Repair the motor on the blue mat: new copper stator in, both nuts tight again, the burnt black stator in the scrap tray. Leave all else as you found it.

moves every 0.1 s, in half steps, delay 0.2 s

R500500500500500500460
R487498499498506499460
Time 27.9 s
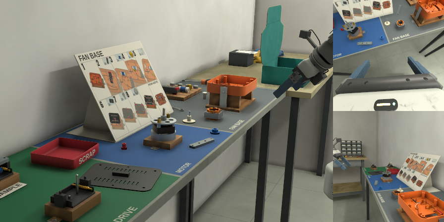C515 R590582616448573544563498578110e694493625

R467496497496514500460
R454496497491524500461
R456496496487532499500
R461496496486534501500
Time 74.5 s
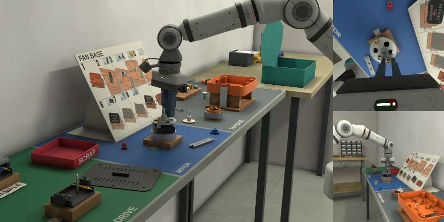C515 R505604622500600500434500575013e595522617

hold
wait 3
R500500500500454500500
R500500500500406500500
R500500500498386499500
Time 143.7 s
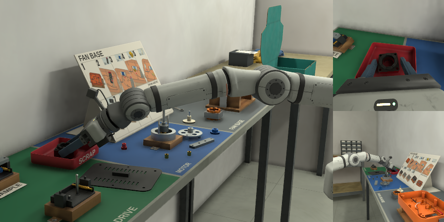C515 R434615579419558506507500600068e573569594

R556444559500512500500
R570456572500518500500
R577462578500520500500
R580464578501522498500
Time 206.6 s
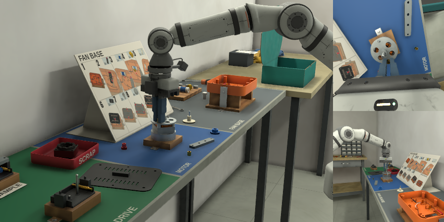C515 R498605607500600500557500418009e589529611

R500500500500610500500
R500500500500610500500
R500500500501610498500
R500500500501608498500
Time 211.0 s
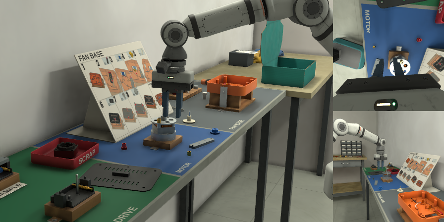C515 R508599599500600500402500521026e598519607

R517502487500462500500
R516506488500462500500
R516506488500462500500
R516506488500462500500
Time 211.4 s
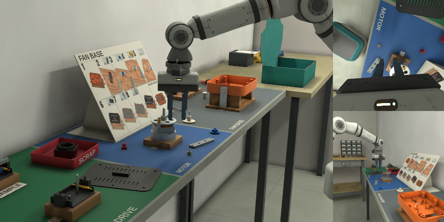C515 R512600596500600500401500489026e601517606

R514506487500462500500
R513508489500462500500
R512508491500462500500
R512510491500460500500
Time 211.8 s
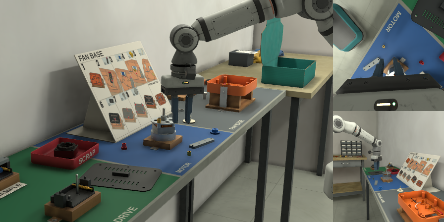C515 R514601594500600500406500465026e603515605

R509512492500460500500
R509512492500462500500
R509512492500462500500
R509512492500462500500
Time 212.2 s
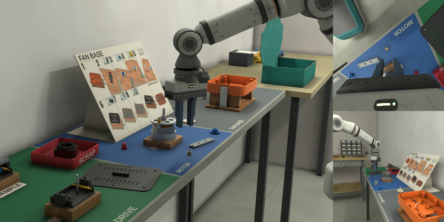C515 R517604592500600500422500437026e604514604

R508514493501462498500
R507516495501462498500
R507518495500462500500
R506518497498462499500
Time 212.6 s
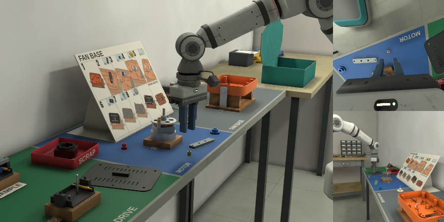C515 R518607591500600500440501420026e604514603

R505518496498462499500
R502520497500462500500
R505522496500462500500
R504530498500468500500
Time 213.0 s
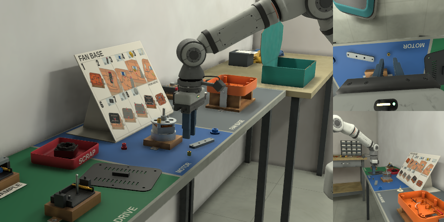C515 R519611590501600500465500406026e603515603

R503536499500476500500
R500526500
R500512500
hold
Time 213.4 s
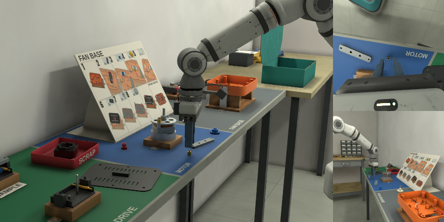C515 R520617590501600500482500402026e602516602

hold
hold
R502510501
R503522499500500500492
R502528501
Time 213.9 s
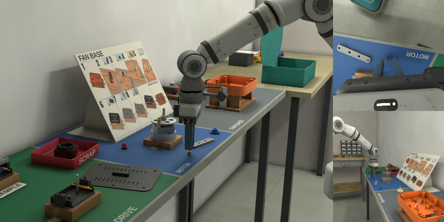C515 R520618590500600500482500402026e601517602

R500524500
R500514500
hold
hold
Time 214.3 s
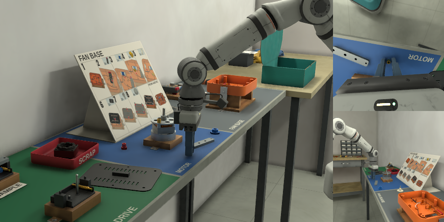C515 R520623590501600500482500402018e600518602

R500498500500500500482
R500500500
hold
hold
hold
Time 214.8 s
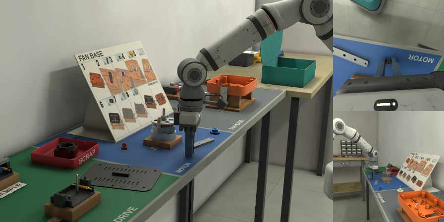C515 R520623590501600500482500402010e600518602

hold
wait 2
R500474500500496500500
R500448500500490500500
R499434502499480502500
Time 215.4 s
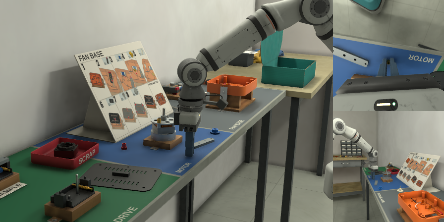C515 R520620590500600500484500401009e600518602

R501438503500468500500
R500446504500462500500
R497452505500462500500
R495458509500462500500
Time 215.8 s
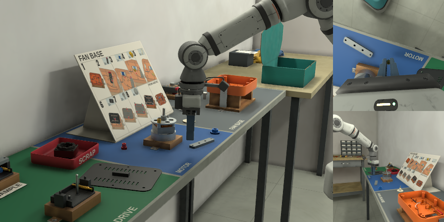C515 R520609590500600500503500400009e605514603

R494460510500462500500
R495460513500462500500
R494460515500462500500
R492460518500462500500
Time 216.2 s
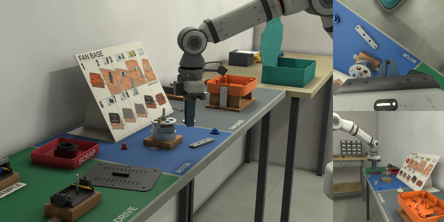C515 R519600592500600500531500405009e606512604

R490462522500462500500
R489462524500462500500
R488464525500462500500
R486466529500462500500
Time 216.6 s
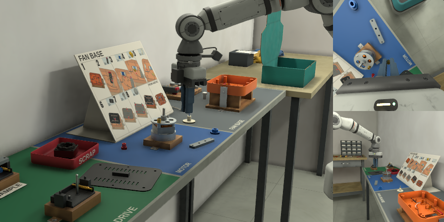C515 R517592597500600500556500417009e607511606

R484466532500462500500
R483466534500462500500
R484466532500462500500
R483466534502462501500
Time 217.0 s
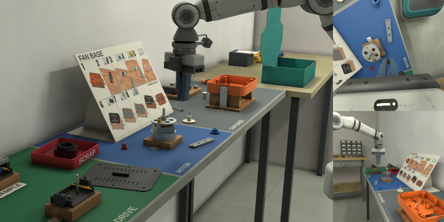C515 R513584603500600500577500436009e605512609

R483466534502462501500
R484468532500462500500
R484470532500462500500
R485476531500462500500
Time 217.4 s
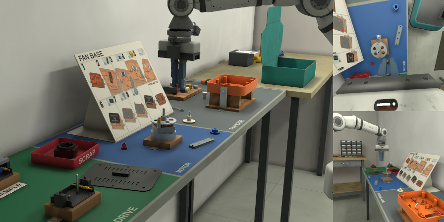C515 R510577610500600500592500460009e603514612

R487482527500462500500
R489490524500462500500
R490494522500462500500
R492500518500462500500
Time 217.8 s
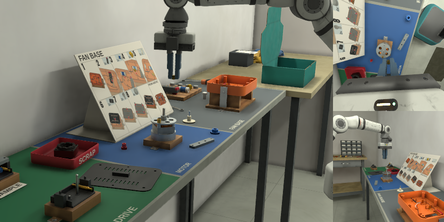C515 R507573616500600500599500487009e600517614

R491504516500462500500
R492512514500462500500
R493516512500462500500
R495520509500462500500
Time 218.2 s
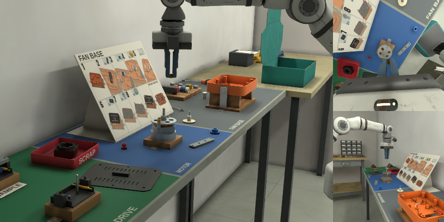C515 R505574620500600500599500515009e598519616

R496526507500462500500
R497532505500462500500
R498536503500462500500
R499538502499462502500
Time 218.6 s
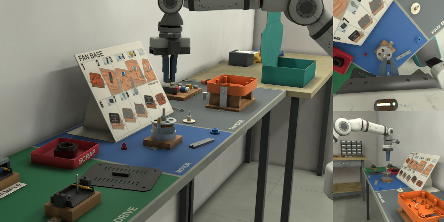C515 R504580621500600500591500542009e597520617

R502540501499462502500
R502542501500464500500
R500544500500468500500
R498546499500474500500
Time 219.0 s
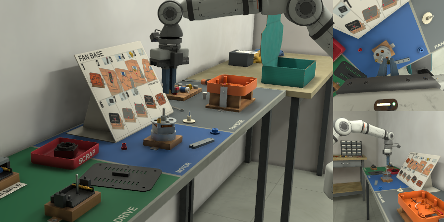C515 R504588622500600500576500565009e597520617

R500544500500480500500
R501542498500486500500
R501536498
R500524500
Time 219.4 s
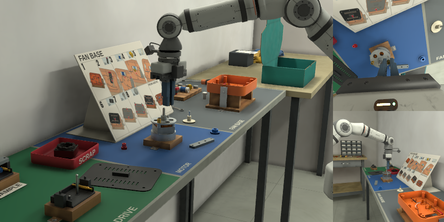C515 R504598622500600500565500576009e596522617

R500512500
hold
hold
hold
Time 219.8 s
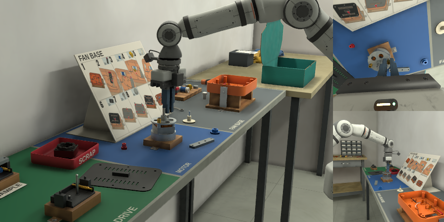C515 R504601622500600500565500576009e595522617

R500504500
R500508500
R500510500
R500508500
R502506501
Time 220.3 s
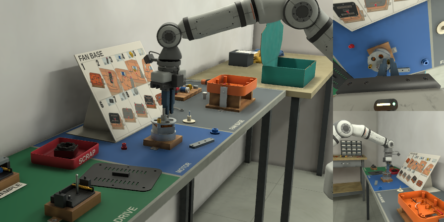C515 R504603622500600500565500576009e595523617

R500506500
hold
hold
R500502500502542501500
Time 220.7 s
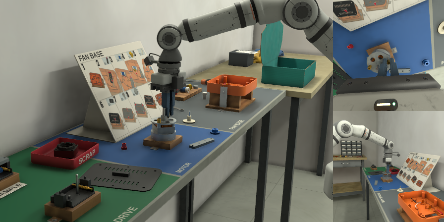C515 R504604622500600500565500576009e594523617

R500502500502586501500
R500502500500608500500
R500502500500610500500
R500502500502610501500
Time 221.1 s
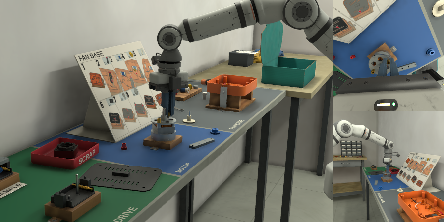C515 R504604622500600500593500537009e595523617

R500502500503610499500
R500502500501608498500
R498502499501608498500
R498502499501608498500
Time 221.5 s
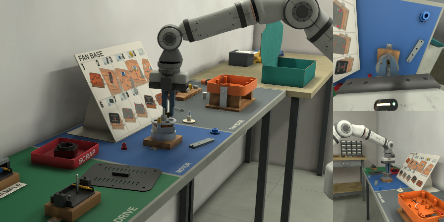C515 R505604622500600500591500459009e595523617

R498502499501610498500
R497502501501610498500
R497502501501608498500
R497502501501608498500
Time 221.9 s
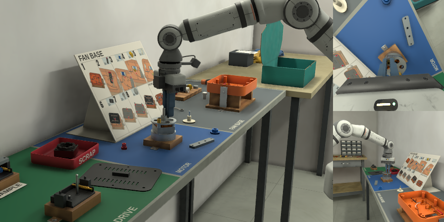C515 R505604621500600500535500406009e595523617

R497502501500610500500
R497502501500610500500
R497502501500608500500
R499502502500608500500
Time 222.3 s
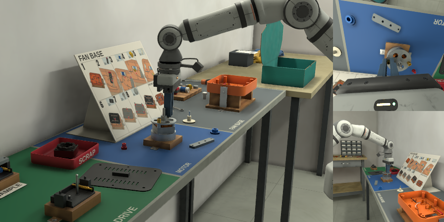C515 R505604621500600500458500409009e595523617

R499502502501610498500
R499502502501610498500
R499502502500608500500
R499502502500608500500
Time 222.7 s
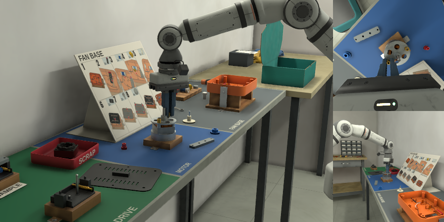C515 R505604621500600500406500466009e595523617

R499502502500610500500
R501502503500610500500
R501502503500610500500
R501502503500608500500
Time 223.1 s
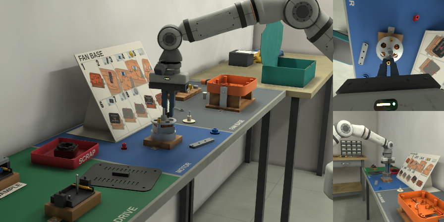C515 R504604621500600500410500543009e595522617

R501502503500604500500
R502502501500588500500
R502502501500566500500
R502502501500538500500
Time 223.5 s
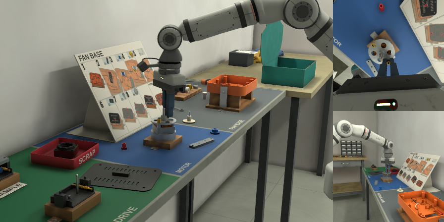C515 R504604621499600500461500592009e595522617

hold
hold
hold
hold
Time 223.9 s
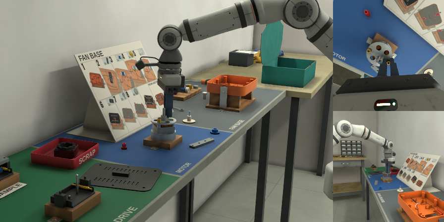C515 R504604621499600500477500597009e595522617

R502500501500498500510
R502500501500498500507
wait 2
R500498500500492500500
R500498500500454500500
R500500500500412500500
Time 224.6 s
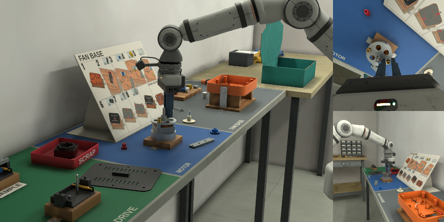C515 R504604622499600500477500597016e595522617

R501500498500388500500
R501500498500384500500
R500498500500384500500
R500500500500386500500
